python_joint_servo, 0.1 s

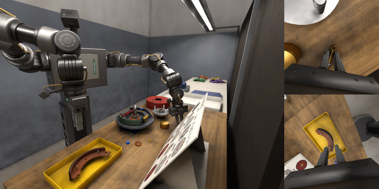R joints 113 23 -116 96 -71 19 74, 552 -203 172, 0 0 -100, -100 5 0, 22. L joints 94 25 -126 62 -63 6 99, 657 379 16, 11 19 -97, 50 84 22, 16. Torso joints 752. Base. Camera 1039 -355 425, -68 68 -27, 70 71 2
right.servo_j([1.972, 0.408, -2.029, 1.676, -1.243, 0.335, 1.288])
right.gripper.move(0.022)
left.servo_j([1.635, 0.440, -2.198, 1.079, -1.092, 0.099, 1.729])
left.gripper.move(0.016)
torso.move(0.752)
base.move(0.000, 0.000, 0.000)

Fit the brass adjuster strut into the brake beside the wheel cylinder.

right.servo_j([1.972, 0.408, -2.029, 1.675, -1.243, 0.336, 1.287])
left.servo_j([1.635, 0.439, -2.199, 1.077, -1.090, 0.101, 1.723])
left.gripper.move(0.000)
